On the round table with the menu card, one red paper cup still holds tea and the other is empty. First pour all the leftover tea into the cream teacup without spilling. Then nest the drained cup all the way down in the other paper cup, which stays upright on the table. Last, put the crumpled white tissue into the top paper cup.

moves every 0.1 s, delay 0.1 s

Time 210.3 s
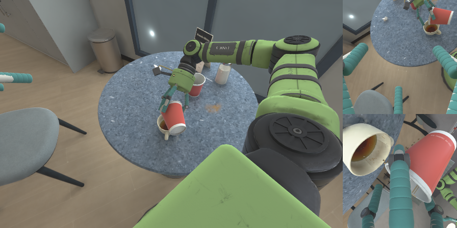C553 R498606337459560431562462431078e577554335 L434539306543563565584500445102e386556230

R514485528524505500500
R513486528524505500500
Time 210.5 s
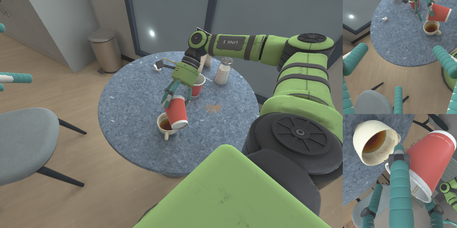C553 R500604341457568441560473425078e581552333 L434539306543563565584500445102e386556230

R513487528524506501500
R513487528524506501500
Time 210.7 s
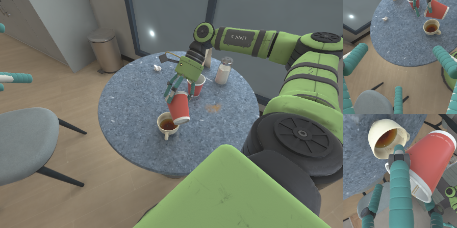C553 R502601346455576452557483420078e584551330 L434539306543563565584500445102e386556230

R513488528524506501500
R513488528524505501500
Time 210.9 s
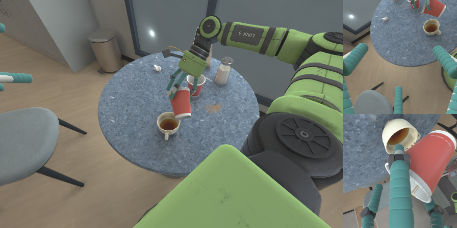C553 R504599350453581465555495416078e587550328 L434539306543563565584500445102e386556230

R514489528524505500500
R514489528525505501500
